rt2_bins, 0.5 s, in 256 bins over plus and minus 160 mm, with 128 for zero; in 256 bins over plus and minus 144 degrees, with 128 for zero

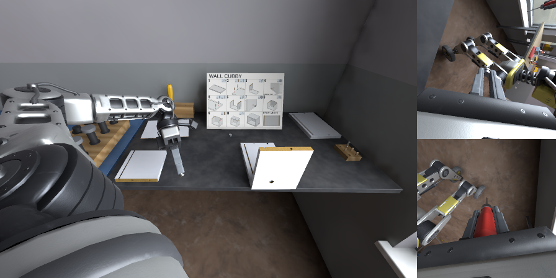R 353 -302 868, -23 16 -96, 70 -66 -28, 27. L 269 390 931, -24 -72 -66, -29 -59 75, 12. Base. Head 49 36. Camera 98 66 1300, 54 61 -58, 75 -66 0

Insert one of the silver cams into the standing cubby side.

0 128 128 128 128 128 128 216 180 34 163 93 114 130 255 128 128 128 128 128
